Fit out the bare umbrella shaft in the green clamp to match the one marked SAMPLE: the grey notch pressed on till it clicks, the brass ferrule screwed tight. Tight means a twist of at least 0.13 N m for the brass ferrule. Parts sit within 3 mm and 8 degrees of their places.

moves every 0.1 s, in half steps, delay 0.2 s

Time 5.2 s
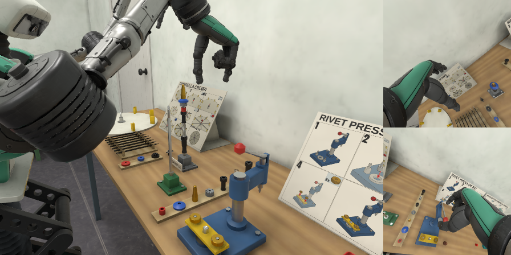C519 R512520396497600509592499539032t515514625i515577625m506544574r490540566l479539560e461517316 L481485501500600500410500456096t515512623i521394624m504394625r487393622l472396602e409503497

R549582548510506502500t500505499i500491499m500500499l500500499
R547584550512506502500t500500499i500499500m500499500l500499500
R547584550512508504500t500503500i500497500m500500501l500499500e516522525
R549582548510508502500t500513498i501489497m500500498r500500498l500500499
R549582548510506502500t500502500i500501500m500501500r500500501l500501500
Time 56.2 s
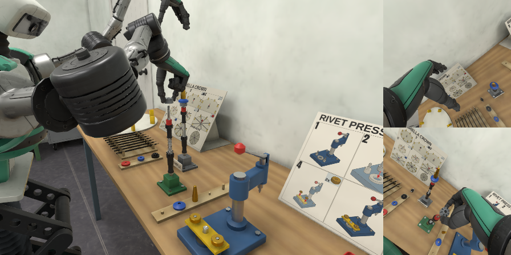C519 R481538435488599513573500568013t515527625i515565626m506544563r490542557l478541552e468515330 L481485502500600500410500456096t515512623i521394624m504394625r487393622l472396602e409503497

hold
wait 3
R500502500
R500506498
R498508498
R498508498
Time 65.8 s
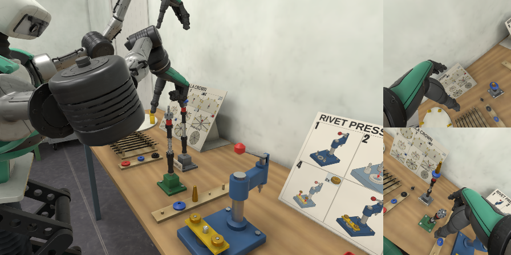C519 R481545434488598513573500568069t515488623i516601625m506544574r490541566l479539560e468517328 L481485501500600500410500456096t515512623i521394624m504394625r487393622l472396602e409503496

R503484494t500514501i500493500
R508476487t500515499i499491500
R510496477500508500500t500513492i500493498
R510530465500518500500t500514483i499491490
R509564457498524498500i500488483
R508586453498528498500t500504492i501491485
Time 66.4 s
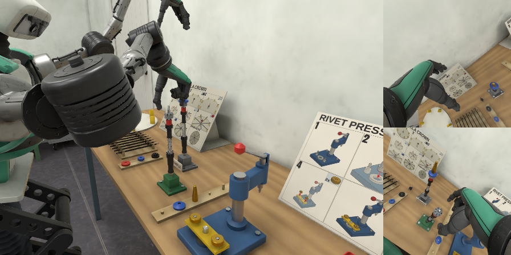C519 R482544431488598513576500565043t516508619i515589625m506544574r490541566l479539560e467517326 L481485502500600500410500456096t515512623i521394624m504394625r487393622l472396602e409503496

R506594452498530500500t500501498i501498493
R506596452498532500500t500502499i500501501
R506596452498532500500t500505499i500497501m500500498r500500498l500500498
R506594452498530500500t500501500i500498499m500500501r499500500l501500500
R508594453498530500500t500498500i500500497r500500501l500500501e483520479
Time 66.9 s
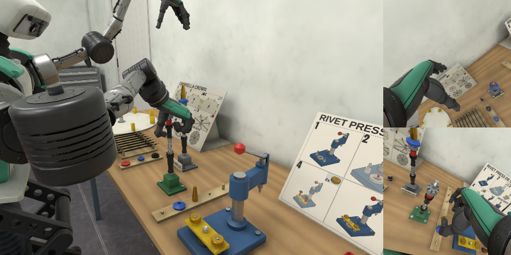C519 R485567419493599515590500543030t516517607i516579610m506544574r490541566l479539559e462524316 L481485501500600500410500456096t515512623i521394624m504394625r487393622l472396602e409503496

R508594453498532498500r500500501l500500501
R508594453496532497500
R505592454496530499500
R504576464498524500500
R504558478500516500500
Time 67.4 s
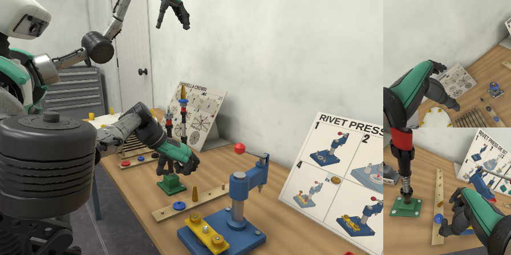C519 R488592406498599514599500516030t516516607i516578607m506544575r490540566l478539560e458531311 L481485501500600500410500456096t515512623i521394624m504394625r487393622l472396602e409503496

R501546492
R500540500498502500500
R500524500
hold
hold
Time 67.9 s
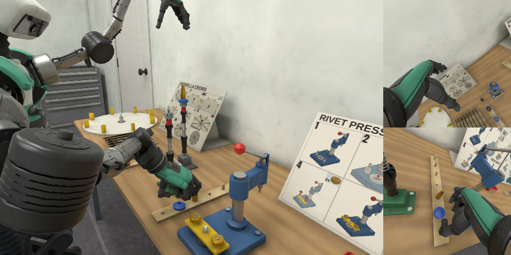C519 R489606402499599514600500506030t516516607i516578607m506544575r490540566l478539560e457536311 L481485501500600500410500456096t515512623i521394624m504394625r487393622l472396602e409503496

hold
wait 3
R499512504
R499526508
R497536508
R499536508
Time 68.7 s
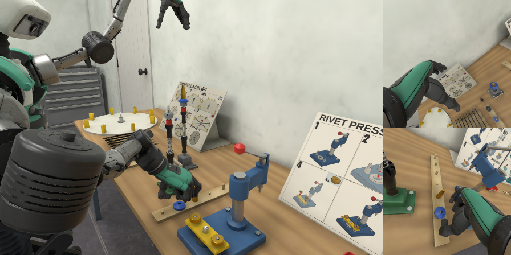C519 R489606402499599514600500506030t516516607i516578607m506544575r490540566l478539560e458537312 L481485501500600500410500456096t515512623i521394624m504394625r487393622l472396602e409503496

R499526504
R500516502
hold
hold
hold
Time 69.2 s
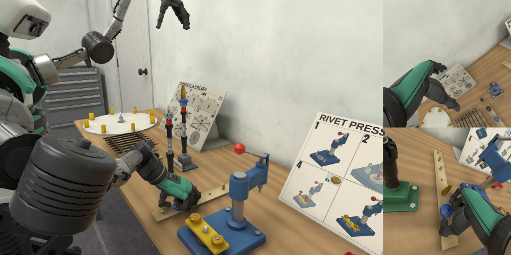C519 R489615404499599514600500506030t516516607i516578607m506544575r490540566l478539560e459540315 L481485501500600500410500456096t515512623i521394624m504394625r487393622l472396602e409503496

R500500500
R500502500
R498504500
R500500500
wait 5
Rt500501500
R498500500t501505499i501495500
hold
Rt501505500i501495501
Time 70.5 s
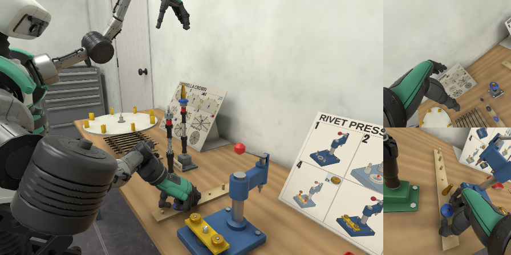C519 R489615404499599514600500506030t516516607i516578607m506544575r490540566l478539560e459540315 L481485501500600500410500456096t515512623i521394624m504394625r487393622l472396602e409503496

Ri500495500
Ri500495500
Rt499498500i500499500m500500499
Rt499501499i500498499m500500497r500500498l501501498
Rt500503499i501497498r500500497
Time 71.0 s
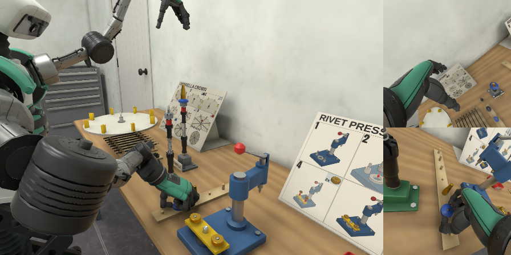C519 R489615404499599514600500506021t517521607i517571608m506544575r490540566l478539560e459540315 L481485501500600500410500456096t515512623i521394624m504394625r487393622l472396602e409503496

R500502500t500504499i501495498m500500497r500500497l501500497
Ri501495499m500500497r500500497l500500498
R500502500t500504499m500500497r500500497l500500498
Rm500500497r500500497l500500498
Rm500500497r500500497l500501498
hold
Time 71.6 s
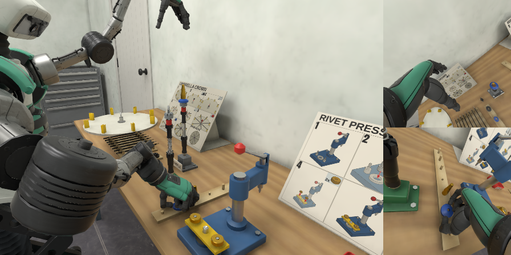C519 R489615404499599514600500506020t516522606i517571607m506544569r490540562l479540556e459540315 L481485501500600500410500456096t515512623i521394624m504394625r487393622l472396602e409503496

Rm500500497r500501498l500501498
hold
hold
R500490500m500501499r499501499l500501499
R500480500
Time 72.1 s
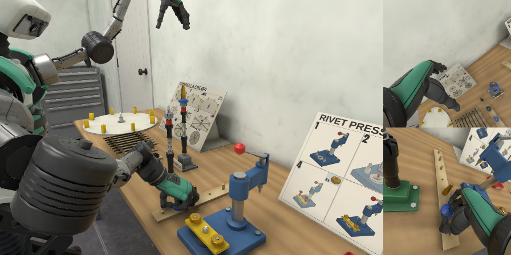C519 R489615404499599514600500506020t517522606i517571608m506544565r490541558l478541553e459540315 L481485501500600500410500456096t515512623i521394624m504394625r487393622l472396602e409503496

R500466500
R500454502
R498432510
R495414517
R494402523
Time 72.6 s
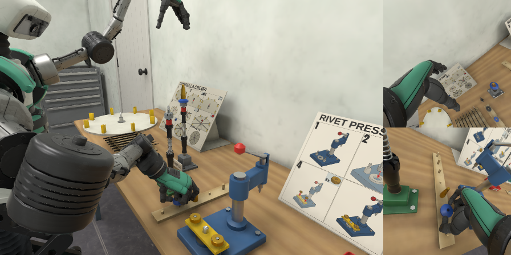C519 R489609404499599514600500506020t517522606i517571608m506545564r490542557l478542552e459538314 L481485501500600500410500456096t515512623i521394624m504394625r487393622l472396602e409503496

R494398525500500500500
R494396527
R494396527e519466521
R494398527e520462526
R494396527
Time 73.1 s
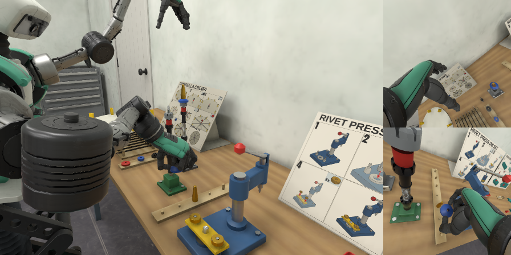C519 R487584410499599514600500505020t517522606i517571608m506545564r490542557l478542552e461532316 L481485501500600500410500456096t515512623i521394624m504394625r487393622l472396602e409503496

R494396527
R495396528
R494400527500502500500
R493408531
R489430543
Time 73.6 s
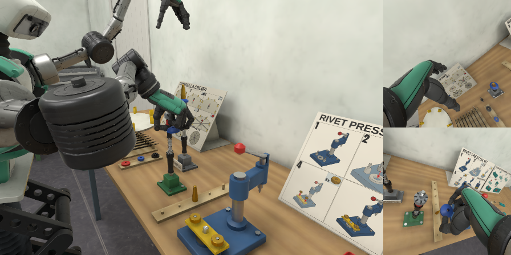C519 R485557417499599514600500506020t517522606i517571608m506545564r490542557l478542552e466522324 L481485501500600500410500456096t515512623i521394624m504394625r487393622l472396602e409503496

R487456555
R486480559
R487496555
R490508535500500498500
R495512517
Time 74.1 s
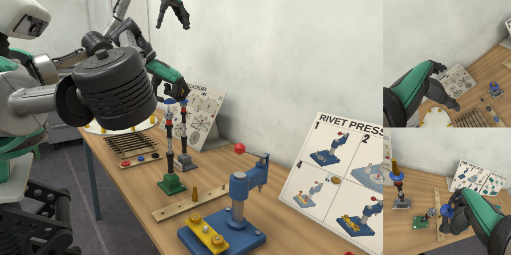C519 R482541429499599514600500505020t517522606i517571608m506545564r490542557l478542552e471515339 L481485501500600500410500456096t515512623i521394624m504394625r487393622l472396602e409503496

R497510506
hold
hold
R500500500
hold
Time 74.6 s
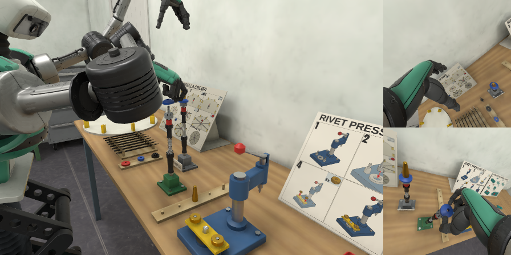C519 R480543434500599514600500505020t517522606i517571608m506545564r490542557l478542552e472515344 L481485501500600500410500456096t515512623i521394624m504394625r487393622l472396602e409503496

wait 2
R500500500499500504500
R500504502498500512500
R499508504498500514500
R501508504498500512500
R502508502499500508500
R500506500
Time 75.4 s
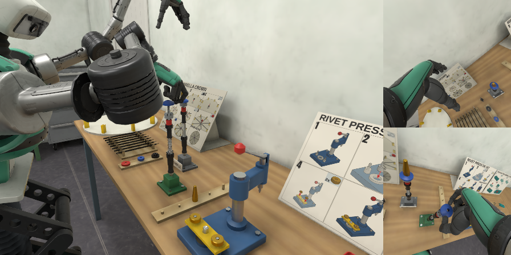C519 R480544435492599513600507505020t517522606i517571608m506545564r490542557l478542552e473516345 L481485501500600500410500456096t515512623i521394624m504394625r487393622l472396602e409503496

R498506500
R498506500
R500508500
R500510500
R500510500t501503499r500501499
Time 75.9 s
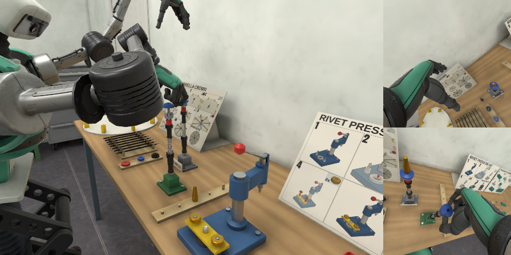C519 R480546435490599512599509505020t517522606i517571608m506545564r490542557l478542552e473517345 L481485501500600500410500456096t515512623i521394624m504394625r487393622l472396602e409503496

R500510500e498494498
R500510500e498494498
R498510500e500504500
R498510500e500506498
R500510500e500504500
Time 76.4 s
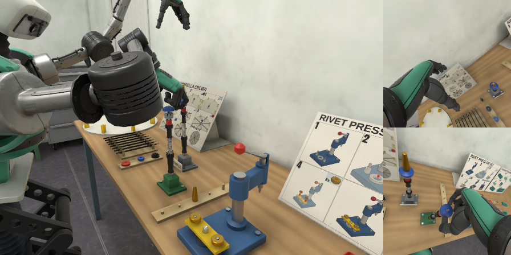C519 R480549435490599512599509505021t517522607i517570608m506545564r490543557l478542552e473516345 L481485501500600500410500456096t515512623i521394624m504394625r487393622l472396602e409503496

R500508500
hold
hold
hold
Ri500496499
Rt500502502i499500505
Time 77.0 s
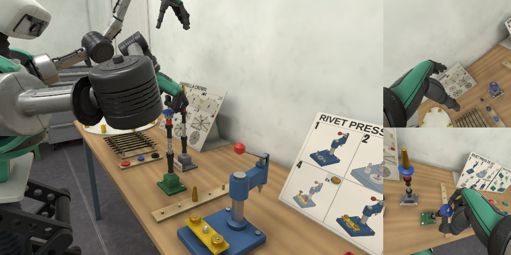C519 R480551435490599512599509505021t518522607i517570608m506545564r490543557l478542552e473518344 L481485501500600500410500456096t515512623i521394624m504394625r487393622l472396602e409503496

Rt501494512i498511515m500499503r500500501
Rt499480517i497527516m500499507r500498504l501500501
Rt496469512i499531508m500498508r500499504l501497503
Rt499475504i501520501m500500507r500499507l501498506
Rt500486499r500499505l500499504
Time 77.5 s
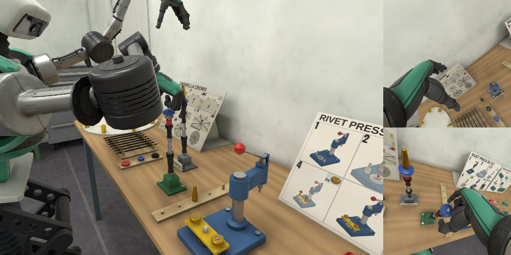C519 R480551435490599512599509505044t517508622i514592625m506544569r490541559l478542553e473518344 L481485501500600500410500456096t515512623i521394624m504394625r487393622l472396602e409503496

Rt500495499i501501500r500499504l500500503
Ri500501500r500500502l500500502
Rt499499500
hold
R501494496t500510501i500496501
R503486484t500513501i500490501
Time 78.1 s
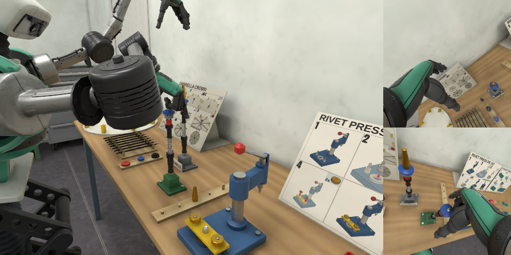C519 R480551435490599512599509505071t515488623i515604624m506544574r490540566l479540559e473518344 L481485501500600500410500456096t515512623i521394624m504394625r487393622l472396602e409503496

R507490469498496500500t500511501i500488501
R518518452496486497500t500511500i500491499
R530548442497476495500t500513500i500491499
R537568433497474493500t500512500i500489500
R539576433495472493500t500511500i500487500
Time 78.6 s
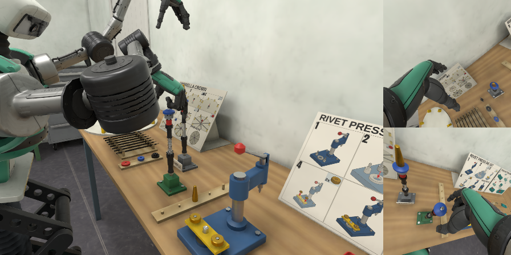C519 R482551429491599511599508509049t515503625i515590626m506544574r490541566l479540559e471518338 L481485502500600500410500456096t515512623i521394624m504394625r487393622l472396602e409503496

R540584444495468493500t500510500i500488500
R539590458495466493500t500509500i500488500
R539594472495466491500t500509500i500495500
R537590486495468491500t500502500i500495500
R529580495495472493500t500503500
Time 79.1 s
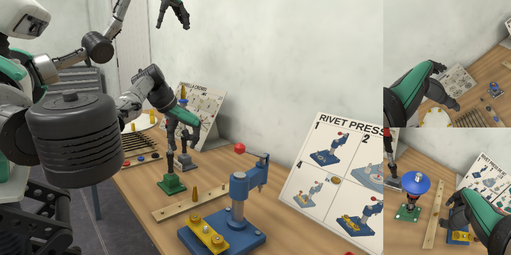C519 R492569415494600505594504533025t515519625i515574625m506544574r490541566l479540559e463528318 L481485501500600500410500456096t515512623i521394624m504394625r487393622l472396602e409503496

R518566499497480493500t500503499i500494499
R510552500t500501500i500499500
R504538501t500501500
R502520500
hold
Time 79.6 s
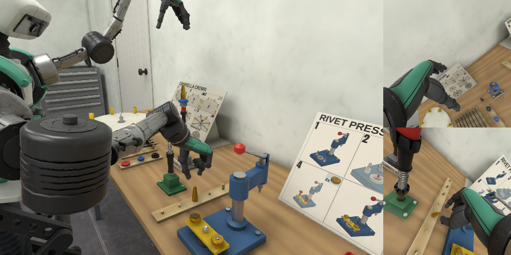C519 R500591412500600500584500554013t515526624i515565625m507544574r490541566l479540559e461533315 L481485501500600500410500456096t515512623i521394624m504394625r487393622l472396602e409503497

hold
hold
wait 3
R498512502
R498528502
R498542500
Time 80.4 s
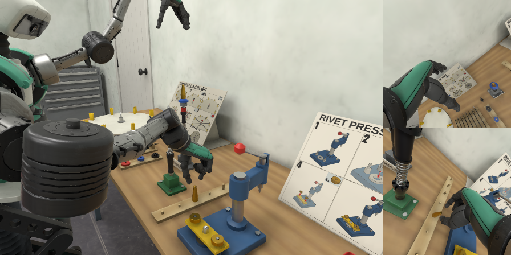C519 R501594412500600500584500554014t515526624i515567626m507544574r490541566l479540559e461534315 L481485501500600500410500456096t515512623i521394624m504394625r487393622l472396602e409503496

R498546500e503508505
R498540500
R500528500
R498516500
hold
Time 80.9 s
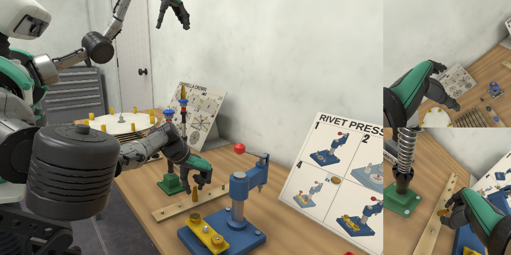C519 R500604412500600500584500554014t515526624i515567626m507544574r490541566l479540559e461537317 L481485501500600500410500456096t515512623i521394624m504394625r487393622l472396602e409503496

hold
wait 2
Rt500503500i500497500
Rt500505500i500495500
Rt500505500i500495500
R500500500t500504500i500494500
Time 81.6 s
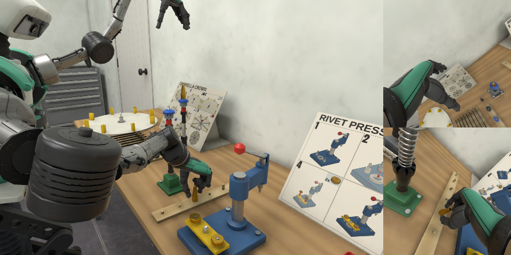C519 R500606412500600500584500554013t515527624i516566626m507544574r490541566l479540559e461537317 L481485501500600500410500456096t515512623i521394624m504394625r487393622l472396602e409503496

Rt500504500i501494500
Rt500504500
Rt500501500
Rt500505498i501493497m500500498r500500499l500500499
Rt500508497i501490496m500500497r500500497l500500497
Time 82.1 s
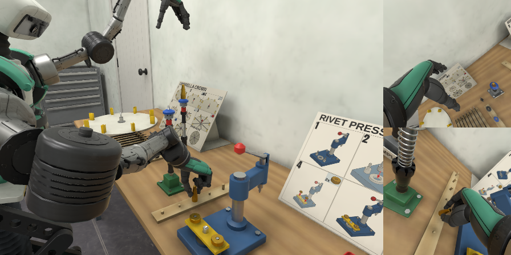C519 R500606412500600500584500554004t515532625i516560626m507544574r490541566l479540559e461537317 L481485501500600500410500456096t515512623i521394624m504394625r487393622l472396602e409503496

Ri501491497m500500497l501500497
Rt501508498i501491498m500500497r500500497
Rm500500497r500500497l501501498
Ri501490497m500500497l500500498
R500496500m500500497r500500497l500500498
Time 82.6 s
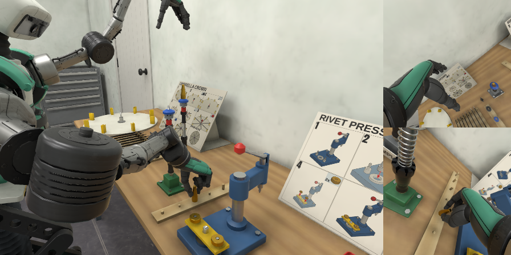C519 R500606412500600500584500554003t515533624i516559626m507544571r490540563l479540556e461537317 L481485502500600500410500456096t515512623i521394624m504394625r487393622l472396602e409503496

R500484500m500500497l500500498
R500466500500498500500m500500497r500501497l500501498
R498444502500496500500
R493426507500492500500m500501498l500501499
R488410514500484500500r500501499
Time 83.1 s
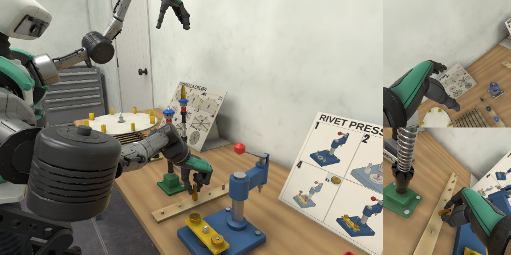C519 R500603412500600500584500554003t515533624i516558626m507544566r490541559l479540553e461536317 L482485502500600500410500456096t515512623i521394624m504394625r487393622l472396602e409503496

R482402521500476500500
R480398525500472500500
R479396527500470502500
R479394527500470502500e509466510
R479394527500470500500e510464514
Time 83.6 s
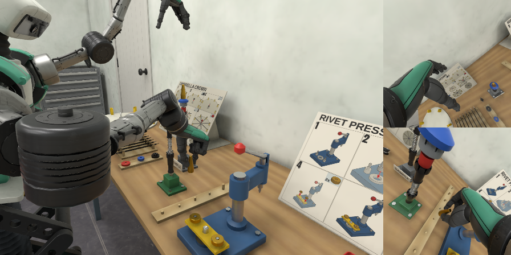C519 R497580416501600500574499567004t515533624i516558626m507545564r490542557l478541552e461530315 L481485501500600500410500456096t515512623i521394624m504394625r487393622l472396602e409503496

R479394527500470500500
R479394527500470502500
R480394525500470502500
R478398525500472500500
R475416528500476500500
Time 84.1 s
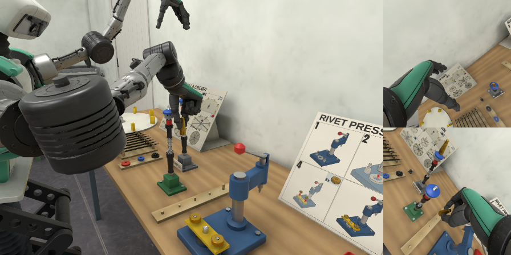C519 R491552423500600500553500585004t515533624i516558626m507545564r490542557l478541552e464522320 L481485501500600500410500456096t515512623i521394624m504394625r487393622l472396602e409503496

R472438534500482500500
R467466539
R465488541e511482532
R475506530e507488521
R487512516
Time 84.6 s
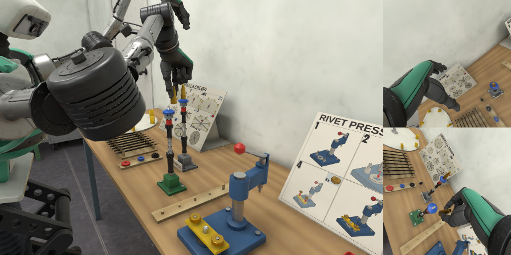C519 R484533431500600500536500593004t515533624i516558626m507545564r490542557l478541552e468515329 L481485501500600500410500456096t515512623i521394624m504394625r487393622l472396602e409503496

R495510505
hold
hold
hold
R500500500
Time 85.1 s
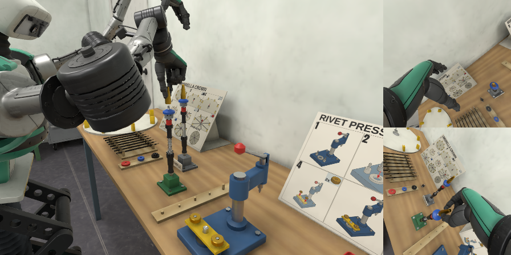C519 R480534435500600500536500593004t515533624i516558626m507545564r490542557l478541552e469514332 L481485501500600500410500456096t515512623i521394624m504394625r487393622l472396602e409503496

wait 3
R500500500
R500504500
R500508500
R500508500
R500506500
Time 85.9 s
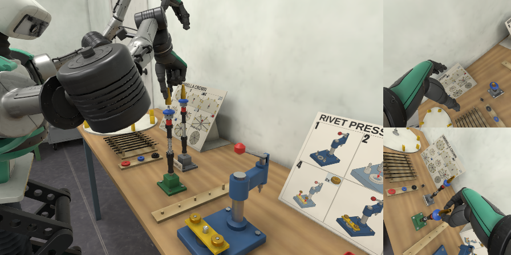C519 R480535435500600500536500593004t515533624i516558626m507545564r490542557l478541552e469514332 L481485501500600500410500456096t515512623i521394624m504394625r487393622l472396602e409503496

R498506500
R498506500
R498508500
R500506500
hold
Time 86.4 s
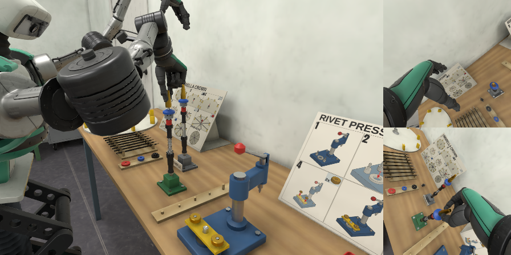C519 R480537435500600500536500593004t515533624i516558626m507545564r490542557l478541552e469515332 L481485501500600500410500456096t515512623i521394624m504394625r487393622l472396602e409503496

hold
R500502498500540500500t502511497i502490497r500501499
R501502496500582500500t502514496i502487496m500500499
R501500496500604500500
R500500498498606500500i502486495l500500499
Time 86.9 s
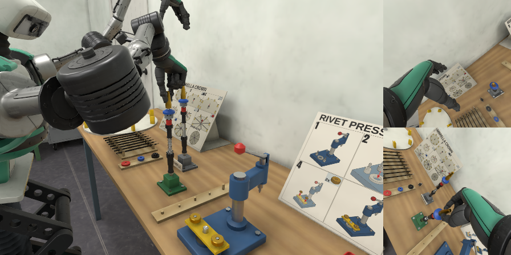C519 R480538435500600500553500585004t515533624i516559626m507545564r490543557l478541552e469515332 L481485501500600500410500456096t515512623i521394624m504394625r487393622l472396602e409503496

R502500498498606498500
R502500498498604498500e501444581
R500500498498604498500e483414582
R500500498498604498500e464396583
R501500496498606500500e450398585
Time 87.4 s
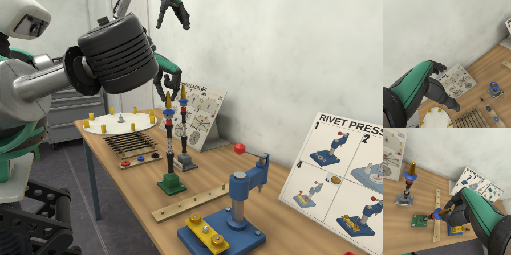C519 R480538435499600501600501507003t516533624i516558626m507545563r490543556l478541551e470504347 L481485502500600500410500456096t515512623i521394624m504394625r487393622l472396602e409503496

R501500496498606500500e441410588
R503498496498604498500e439428589
R503498496498604498500e459466580
R501498496500604498500
R502500498500604500500e488512561
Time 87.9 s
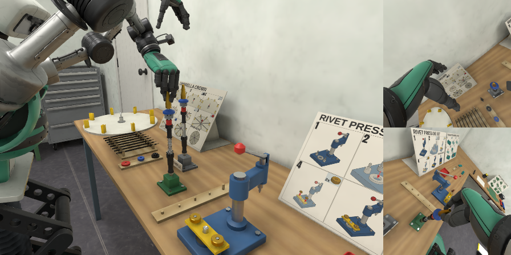C519 R480538435500600500563500423004t516532625i516557626m507545563r490543556l478541551e457480369 L481485502500600500410500456096t515512623i521394624m504394625r487393622l472396602e409503497

R502500498500602500500e474498559
R500498498500596498500e467492551
R500496498500562498500
Re494500509
R502498498t505515495i502488496m500500499
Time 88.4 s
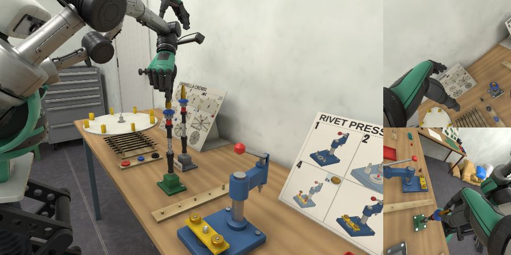C519 R480538435501600499479500402003t514533625i516557625m507545563r490543556l478541551e450479385 L481485502500600500410500456096t515512623i521394624m504394625r487393622l472396602e409503496

hold
Rt503511497i501491497
R500500502502498502500t499503499i500497499m500500501
R499500504502490502500t498498500i500501500
R499502504502454500500t498497500e503494484
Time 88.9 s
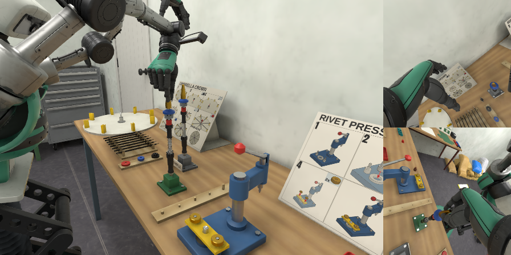C519 R480538435501600500475500403003t516534624i516557626m507545562r490543556l478541551e449480387 L481485502500600500410500456096t515512623i521394624m504394625r487393622l472396602e409503496

R498502502500416500500t498497500i500501499
R498500500500398500500t499497500i500501499
R498498500500394500500t500496500i500505499m500499501r500499501l500499501
R500498498500394500500t500498500i499505500m500501503r500498504l501498503
R500500498500396500500t501499500m500500505r500499503l501499505e515492419
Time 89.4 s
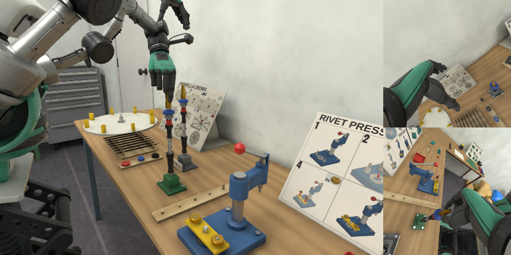C519 R480538435500600500525500403008t514530624i516560625m507545564r490543556l478541551e449476381 L481485502500600500410500456096t515512623i521394624m504394625r487393622l472396602e409503496

R500502498500396502500m499498507r500499507
R500500498500394502500t501501500l500500502
R498500500500394500500m500499504r500499505l500500502
R496500499500396500500
R498502500502396502500i500499500m500500502l500500502e514540399
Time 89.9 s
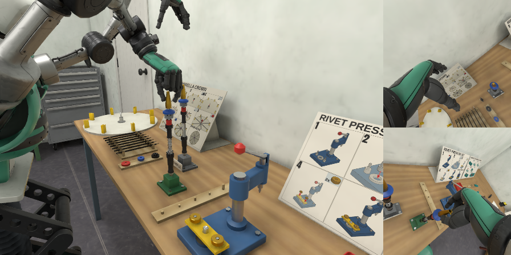C519 R480538435500600500597500475011t515528624i515565625m506543571r490540564l478540556e453475360 L481485501500600500410500456096t515512623i521394624m504394625r487393622l472396602e409503497

R500500498502394502500l500500502
R500500498502394502500
R500500498502396502500m500501501
R500502500502396502500l501499501e516562450
R500502500502402502500
